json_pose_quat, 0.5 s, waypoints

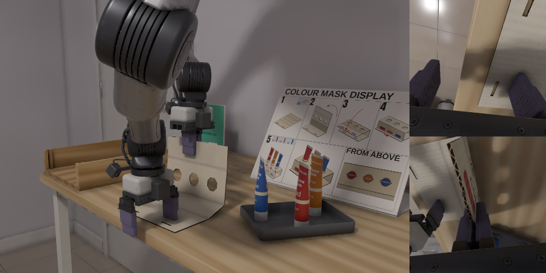R 118 -175 129, 4 4 -100, -77 -64 -5, 2. L 213 -24 13, -2 -1 -100, -77 -63 2, 94. Base. Camera 184 754 322, -11 -98 -17, -99 11 0
{"right": {"position": [0.118, -0.175, 0.129], "rotation": [0.025, -0.905, 0.425, -0.011], "gripper": 0.002}, "left": {"position": [0.213, -0.024, 0.013], "rotation": [0.011, 0.904, -0.428, -0.005], "gripper": 0.094}, "base": [0.000, 0.000, 0.000]}

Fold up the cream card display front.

{"right": {"position": [0.152, -0.147, 0.156], "rotation": [-0.094, -0.902, 0.419, 0.042], "gripper": 0.000}, "left": {"position": [0.212, -0.023, 0.007], "rotation": [-0.001, 0.905, -0.426, -0.001]}}
